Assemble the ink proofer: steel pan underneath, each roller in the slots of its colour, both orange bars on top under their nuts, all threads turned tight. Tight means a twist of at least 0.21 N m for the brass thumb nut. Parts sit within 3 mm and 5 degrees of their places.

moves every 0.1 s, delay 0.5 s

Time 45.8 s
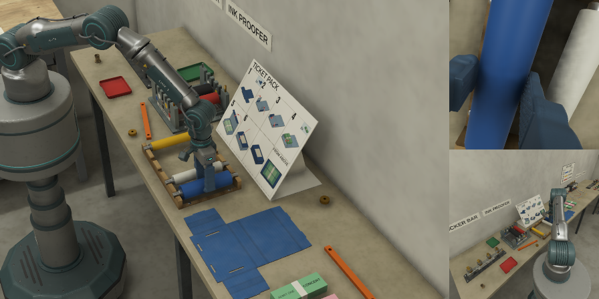C538 R480825623500600500457500590046e411705661

R500485497
R500474500499500499500
R498466506
R495465521498500499500
R493469536498500499500
R492472545497500499500
R491473547
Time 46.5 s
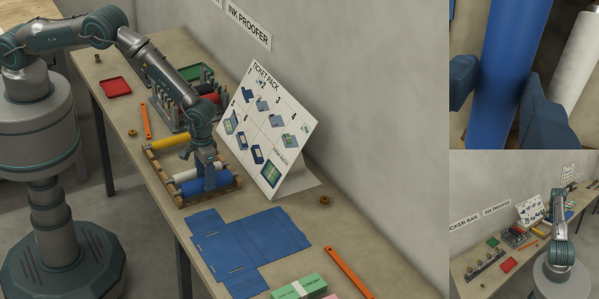C538 R480820623500600500457500590046e410703661

R490474547498500499500
R490474546498500499500
R490475547498500499500
R490477548498500499500
R490480549498500499500
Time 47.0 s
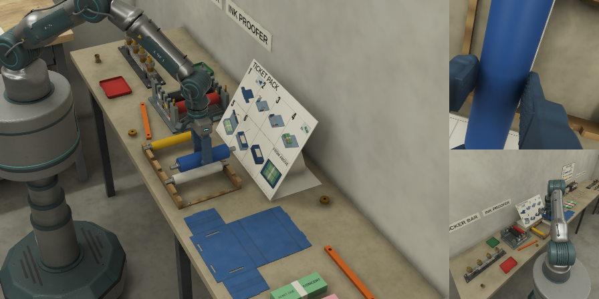C538 R477805641501600496457504590046e404685673

R490482550498500499500
R490486550498500499500
R490489551498499499500
R490493552498499499500
R489495552498500498500
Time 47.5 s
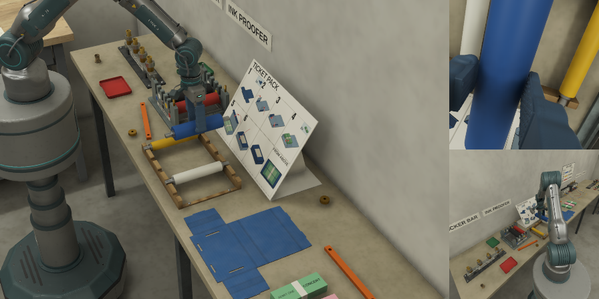C538 R472793669504600492457509590046e397671689

R489496552498500498500
R489497551498500499500
R490497551498500499500
R490498552498500499500
R490499552498500499500
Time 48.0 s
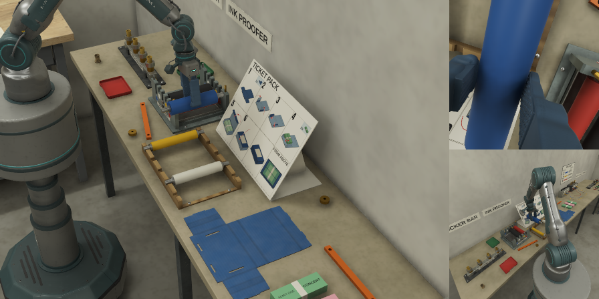C538 R468790694506599488457513589046e391664704

R489502552498500499500
R490506551498499498500
R490510550498499498500
R490514548498500499500
R491518546498500499500
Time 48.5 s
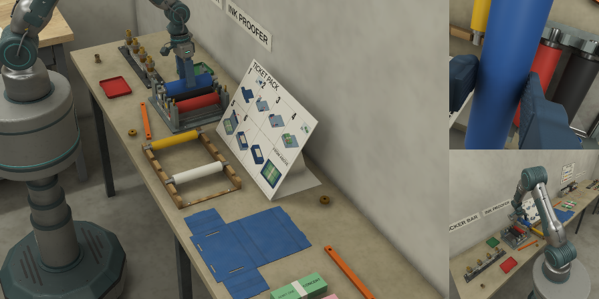C538 R463790725507598483458518589046e388663718

R492519540
R493517533499500498500
R495512523
R496507514499500499500
R498502506
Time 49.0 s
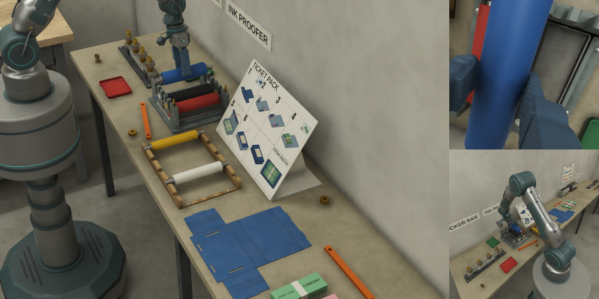C538 R458798749509597479458523588046e390669734

hold
hold
hold
hold
hold
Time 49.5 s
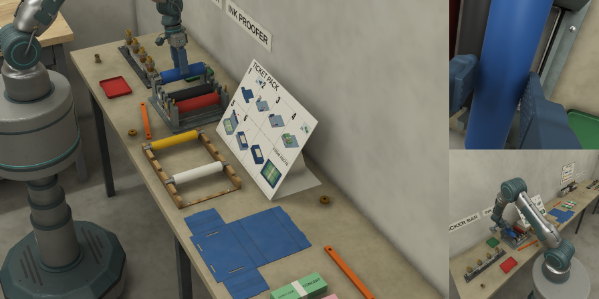C538 R456805761511597478458525587046e391674742

R499498499
R500498499
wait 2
R499497499
hold
R499499499500500500500
